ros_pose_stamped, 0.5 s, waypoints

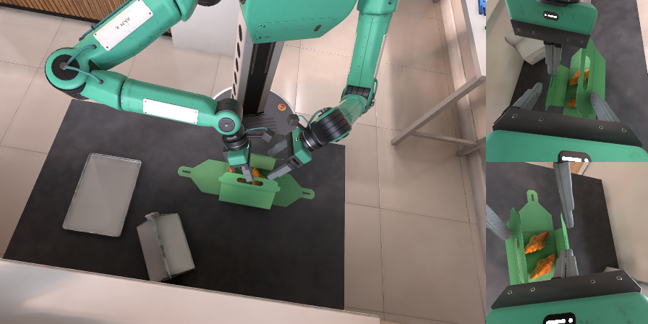R 519 -204 166, 53 24 -81, 84 -31 45, 0. L 494 -130 175, 13 -70 -70, -83 30 -46, 98. Base. Camera 767 -351 961, -34 16 -93, 20 97 9
right_pose: {position: {x: 0.5192, y: -0.2044, z: 0.1662}, orientation: {x: 0.752, y: 0.584, z: 0.297, w: 0.071}}
right_gripper: {position: 0.0002}
left_pose: {position: {x: 0.4944, y: -0.1302, z: 0.1749}, orientation: {x: 0.463, y: -0.797, z: 0.366, w: 0.129}}
left_gripper: {position: 0.0984}
base: {forward: 0.0000, left: 0.0000, turn_left: 0.000}

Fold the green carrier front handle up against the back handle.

right_pose: {position: {x: 0.4898, y: -0.1938, z: 0.1642}, orientation: {x: 0.770, y: 0.580, z: 0.266, w: 0.020}}
right_gripper: {position: 0.0000}
left_pose: {position: {x: 0.5002, y: -0.1321, z: 0.1632}, orientation: {x: 0.494, y: -0.794, z: 0.306, w: 0.177}}
left_gripper: {position: 0.0679}
base: {forward: -0.0006, left: 0.0009, turn_left: 0.000}
